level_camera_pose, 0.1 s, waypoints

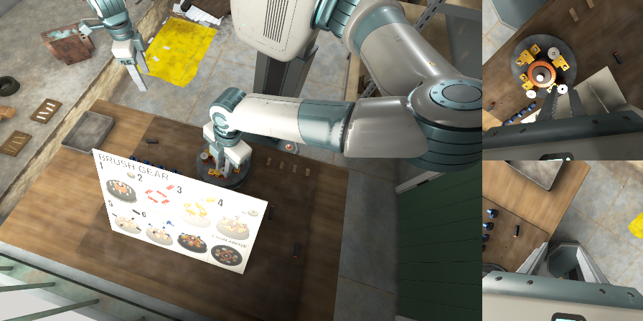R -318 593 593, 0 100 0, -9 0 100, 72. L -32 627 268, -9 99 -9, 71 0 -71, 23. Base. Camera 746, 3 90 43, 100 -3 0
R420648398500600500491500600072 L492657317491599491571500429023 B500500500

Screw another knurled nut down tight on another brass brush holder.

L492658317488599495542500409000
